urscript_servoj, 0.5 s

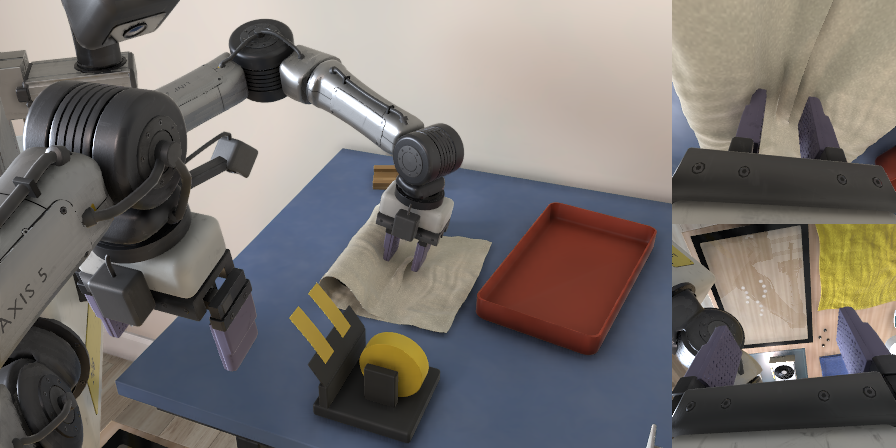R joints 22 118 33 134 150 -92 2, 203 -284 302, 12 17 -98, 80 -60 0, 94. L joints 107 28 -110 94 108 -87 -67, 526 139 33, -14 11 -98, 77 -61 -17, 34. Torso joints 121. Base. Camera 226 -755 669, 18 83 -53, 97 -23 -3
servoj([0.3884, 2.0613, 0.5678, 2.3357, 2.6148, -1.6127, 0.0308]) # right
rq_move(0) # right
servoj([1.8596, 0.4968, -1.9163, 1.6436, 1.8856, -1.5151, -1.1774]) # left
rq_move(162) # left
set_torso([0.121])
set_base([0.000, 0.000, 0.0000])

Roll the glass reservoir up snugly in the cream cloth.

servoj([1.8912, 0.5497, -1.8764, 1.7055, 1.8548, -1.4654, -1.1554]) # left
set_base([0.000, 0.000, 0.0003])
